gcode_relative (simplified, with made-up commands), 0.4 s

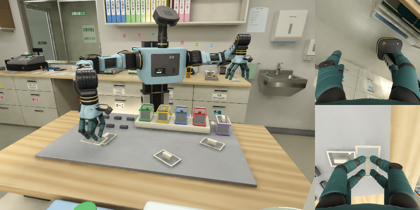R 544 -467 931, 1 0 -100, 79 -61 1, 7, tips 18 -11 131, 19 13 131, -19 12 131, -19 -12 131. L 301 419 1065, 0 0 -100, 0 -100 0, 112, tips 19 66 131, 19 -66 131, -19 -66 131, -19 66 131. Base. Camera 1217 -438 1281, -89 31 -34, 33 94 0

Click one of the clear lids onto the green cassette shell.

T1 G91 G1 X-65.7 Y101.0 Z43.6 A-0.3 B-0.3 C38.1 S0.0
T2 G91 G1 X-0.3 Y0.3 Z0.0
